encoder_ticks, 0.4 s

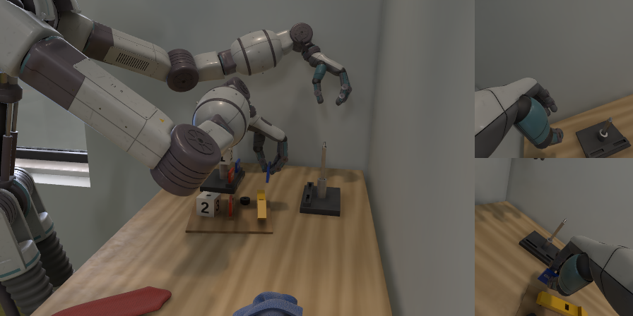R joints 60 16 -69 98 16 -99 82, 663 84 130, -1 -1 -100, 96 -29 -1, 3, tips 22 47 153, 33 70 155, 9 69 155. L joints 72 25 -26 53 66 -77 -10, 915 254 307, -14 -34 -93, -92 38 0, 41, tips 21 -28 153, 30 -88 154, 6 -89 154. Torso joints 558. Base. Camera 337 -1180 549, 17 94 -29, 98 -18 0
2732,2225,1262,3168,2235,919,2976,3,22,47,153,33,70,155,9,69,155,2864,2335,1747,2652,2797,1171,1939,41,21,-28,153,30,-88,154,6,-89,154,558,0,0,2048

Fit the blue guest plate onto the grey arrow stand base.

2762,2206,1283,3003,2236,1014,2955,0,24,65,147,33,62,152,8,60,151,2865,2335,1748,2653,2797,1170,1939,41,22,-28,153,30,-89,154,6,-89,154,558,0,0,2048
